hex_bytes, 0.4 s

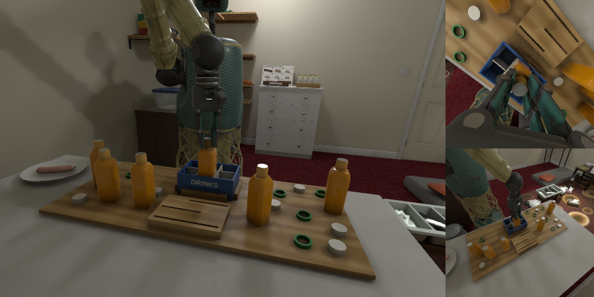R -38 187 632, 1 100 0, -98 1 -21, 24. Camera 373, 1 32 95, 100 -3 0

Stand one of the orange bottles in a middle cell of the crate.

7FC8018DF800800800AD1
